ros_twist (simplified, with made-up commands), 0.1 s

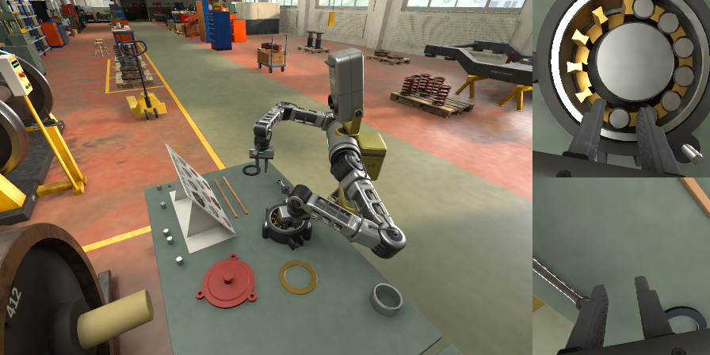R 409 69 124, 0 0 -100, 100 7 0, 28. L 246 360 70, 12 -28 -95, -93 -37 0, 31. Base. Camera 238 1043 774, 12 -81 -58, -99 -15 0

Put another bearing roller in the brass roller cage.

right_twist: {linear: {x: 0.000, y: 0.000, z: 0.000}, angular: {x: 0.00, y: 0.00, z: 0.00}}
right_gripper: {position: 0.028}
left_twist: {linear: {x: 0.000, y: 0.000, z: 0.000}, angular: {x: 0.00, y: 0.00, z: 0.00}}
left_gripper: {position: 0.036}
cmd_vel: {linear: {x: 0.000, y: 0.000}, angular: {z: 0.00}}
